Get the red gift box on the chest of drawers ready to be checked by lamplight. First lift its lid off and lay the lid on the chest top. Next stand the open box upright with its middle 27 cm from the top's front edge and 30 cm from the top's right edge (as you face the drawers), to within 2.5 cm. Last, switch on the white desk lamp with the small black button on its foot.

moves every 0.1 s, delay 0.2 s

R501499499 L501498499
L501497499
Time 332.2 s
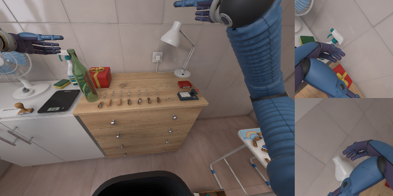C542 R541493375444506582582510556116t515473639i523611642m506611642r489611637e641568330 L399525377566517573572461443116t515527639i523389642m506389642r489389637e340610273

L501495499
R501499499e503501495 L501492498e507500504
Re504499493 L501489498e509499504
R501499498e506498491 L501486498e509495502
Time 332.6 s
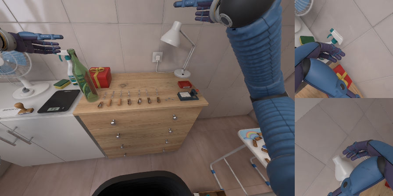C542 R541493375444506582582510556116t515473639i523611642m506611642r489611637e641568330 L399524377566517573572461443116t515527639i523389642m506389642r489389637e340610273

Re506499490 L501486499e507493501
Re507497489 L501483499e507490502
Re507496488 L501482499e508489501
Re508495487 L501481499e508487501
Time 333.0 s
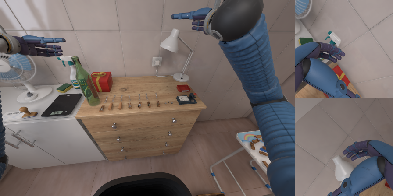C540 R540499377444505582582510556116t515473639i523611642m506611642r489611637e642573330 L398525379566517573572461443116t515527639i523389642m506389642r489388637e343613277

Re508493486 L501479499e508485500
Re509493485 L501478499e508485500
Re509492485 L500477499501500500500e508483501
Re508492486 L500478499e507484501
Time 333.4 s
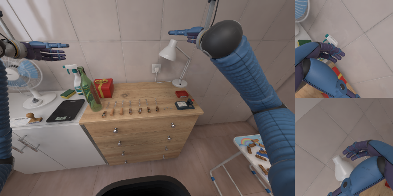C538 R540509381444505582582510556116t515473639i523611642m506611642r489611637e645579328 L398526382566517573572461443116t515527639i523389642m506389642r489388637e345616281

Re507493487 L500478499e508483503
Re506492487 L501476499e508482504
Re506492486 L501477499e508482504
Re506491487 L501478499e508483503
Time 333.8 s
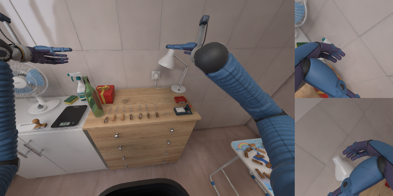C537 R539519384444505582582510556116t515473639i523611642m506611642r489611637e648584325 L397527385566517573572461443116t515527639i523389642m506389642r489388637e347618285

Re506491487 L500479499e508484502
R500498499e506490487 L500481499e508485501
Re506489487 L500483500e508486500
Re506490488 L501485500e508488500
